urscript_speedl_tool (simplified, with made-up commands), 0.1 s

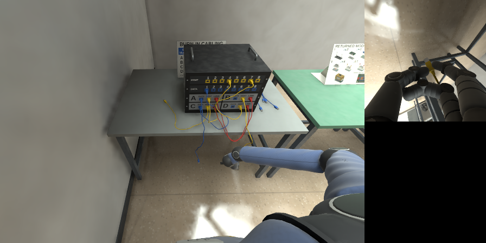R 412 1088 603, 47 78 41, -8 -42 90, 0, tips 0 -2 169, 15 24 176, -15 -25 119. Base. Head -14 46. Camera 1572, 0 72 69, 100 0 0

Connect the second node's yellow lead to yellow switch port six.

speedl(in_tool([-0.031, -0.028, -0.229, -0.30, 0.09, -0.62]), a=5)
rq_move(255)
set_thumb([0.000, 0.000, 0.000])
set_index([0.000, 0.000, 0.000])
set_middle([0.000, 0.000, 0.000])
set_base([0.000, 0.000, 0.00])
set_head([0.00, 0.00])
